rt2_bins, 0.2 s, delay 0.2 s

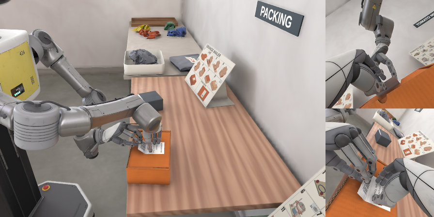R 669 -61 95, 2 1 -100, 2 100 1, 32, tips 15 27 134, 25 75 135, 7 75 135, -11 75 131. L 617 -65 113, 90 7 -44, -43 -3 -90, 5, tips 16 -34 135, 24 -55 135, 7 -56 135, -12 -55 133. Base. Camera 807 -876 756, -10 86 -51, 99 12 1

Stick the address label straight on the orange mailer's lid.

0 128 128 128 128 128 128 177 128 128 128 128 128 128 128 128 128 128 128 128 126 127 128 128 128 128 210 128 129 127 128 127 128 128 127 128 128 125 127 128 128 128
